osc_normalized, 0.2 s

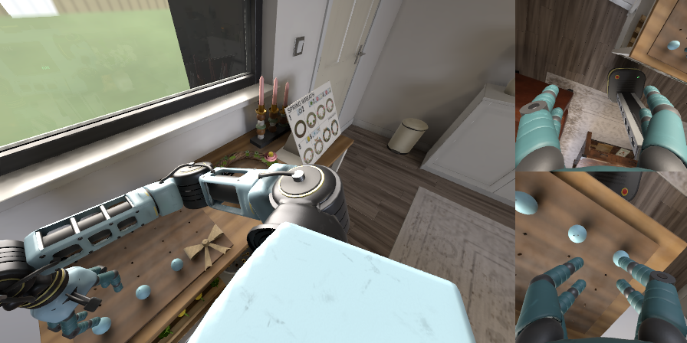R 445 0 86, -1 -1 -100, -15 99 -1, 46, tips 18 -31 131, 19 31 131, -19 31 131, -19 -31 131. L 346 308 282, 0 0 -100, 0 -100 0, 112, tips 19 66 131, 19 -66 131, -19 -66 131, -19 66 131. Base. Head -67 45. Camera 85 -73 582, 27 -65 -71, -92 -39 0

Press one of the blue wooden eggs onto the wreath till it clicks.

[0.031, 0.119, -0.029, 0.003, -0.001, 0.006, 0.17, 0.000, 0.000, 0.000, 0.000, 0.000, 0.000, 0.000, 0.000, 0.000, 0.000, 0.000, 0.000, 0.000, 0.000, 0.000, 0.000, 0.000, 0.000, -1.00, 0.000, 0.000, 0.000, 0.000, 0.000, 0.000, 0.000, 0.000, 0.000, 0.000, 0.000, 0.000, 0.000, 0.000, 0.000, 0.000, 0.000]
